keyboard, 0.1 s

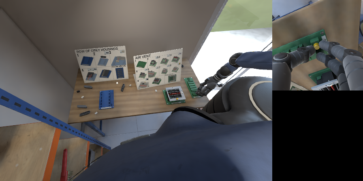R 537 833 504, -30 95 -9, -27 -18 -95, 4, tips 0 -16 177, 15 12 179, -15 7 177. Camera 1720, 0 85 53, 100 1 0

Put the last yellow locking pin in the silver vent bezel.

> r2 x4
